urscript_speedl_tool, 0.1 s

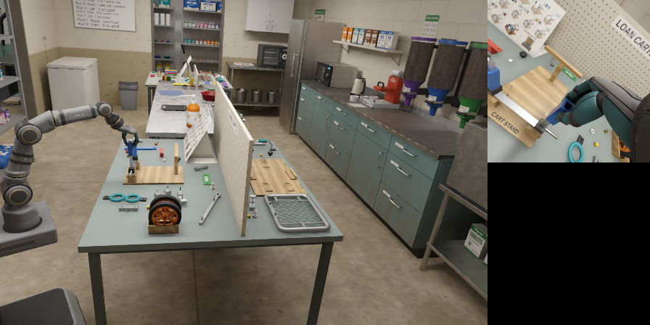R -508 616 1615, -5 98 17, 98 1 21, 17, tips 12 23 105, 17 53 105, 3 53 106. Base. Camera 831, 3 38 92, 100 -8 0

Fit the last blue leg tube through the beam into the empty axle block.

speedl(in_tool([-0.015, 0.000, 0.089, 0.00, 0.00, 0.00]), a=5)
rq_move(247)
set_thumb([0.000, 0.000, 0.000])
set_index([0.000, 0.000, 0.000])
set_middle([0.000, 0.000, 0.000])
set_base([0.000, 0.000, 0.00])
